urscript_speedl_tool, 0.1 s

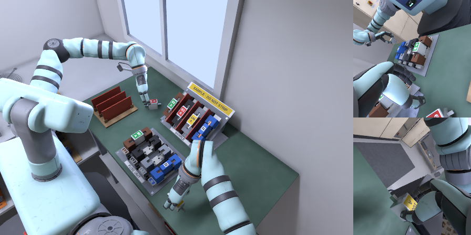R -2 706 262, -9 99 10, -68 2 -74, 23, tips 13 20 104, 17 56 105, 3 56 105. L -139 693 709, 12 99 6, -28 -3 96, 37, tips 12 -14 104, 17 -64 105, 3 -64 105. Base. Camera 803, 0 76 66, 100 0 0

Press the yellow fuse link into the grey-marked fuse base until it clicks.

speedl(in_tool([-0.149, 0.029, -0.101, -0.05, -0.62, 0.99]), a=5) # right
rq_move(229) # right
set_thumb([0.000, 0.000, 0.000]) # right
set_index([0.000, 0.000, 0.000]) # right
set_middle([0.000, 0.000, 0.000]) # right
speedl(in_tool([-0.074, 0.121, 0.080, 0.16, -0.08, 0.31]), a=5) # left
rq_move(136) # left
set_thumb([0.000, 0.000, 0.000]) # left
set_index([0.000, 0.000, 0.000]) # left
set_middle([0.000, 0.000, 0.000]) # left
set_base([0.000, 0.000, 0.00])
